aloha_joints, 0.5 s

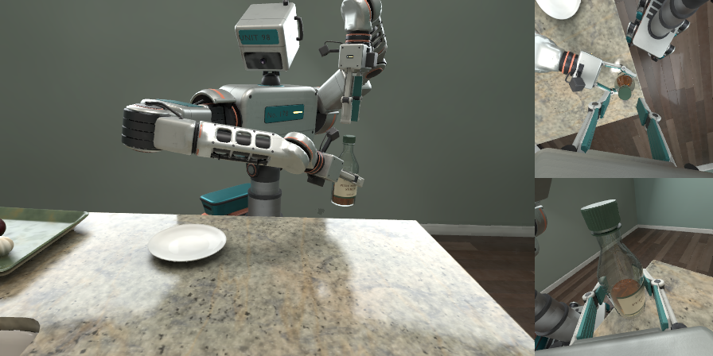R joints 104 61 -108 117 -39 42 -82, 471 -101 155, 0 91 -42, 100 0 0, 70. L joints 126 -12 -86 53 -110 135 -146, 470 -111 337, 0 0 -100, -23 97 0, 57. Torso joints 287. Camera 964 -919 444, -67 67 -30, 70 71 2
[2.203, -0.210, -1.498, 0.931, -1.925, 2.360, -2.545, 0.40, 1.810, 1.065, -1.893, 2.046, -0.674, 0.740, -1.432, 0.48, 0.287]

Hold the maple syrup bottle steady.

[2.111, -0.170, -1.452, 1.060, -1.976, 2.305, -2.431, 0.38, 1.817, 1.067, -1.892, 2.049, -0.675, 0.743, -1.427, 0.42, 0.286]
